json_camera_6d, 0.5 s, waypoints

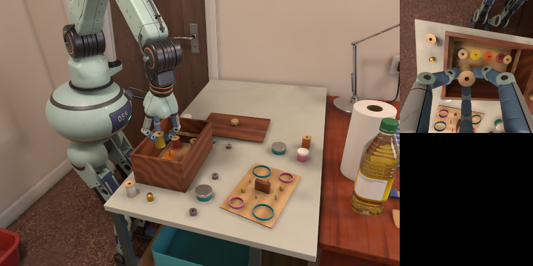R -117 4 905, -11 75 65, 67 -42 61, 25, tips 0 -20 146, 18 11 146, -17 10 146. Base. Camera 1426, -7 -85 -52
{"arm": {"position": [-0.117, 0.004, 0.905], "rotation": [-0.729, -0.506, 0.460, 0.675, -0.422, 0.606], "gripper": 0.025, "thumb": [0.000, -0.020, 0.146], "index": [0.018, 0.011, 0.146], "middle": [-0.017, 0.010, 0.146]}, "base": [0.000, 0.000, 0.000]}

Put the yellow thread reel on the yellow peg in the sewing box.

{"arm": {"position": [-0.130, -0.018, 0.955], "rotation": [-0.541, -0.590, 0.599, 0.839, -0.332, 0.430], "gripper": 0.010, "thumb": [0.000, -0.011, 0.142], "index": [0.008, 0.005, 0.141], "middle": [-0.005, 0.003, 0.140]}, "base": [0.000, 0.000, 0.000]}
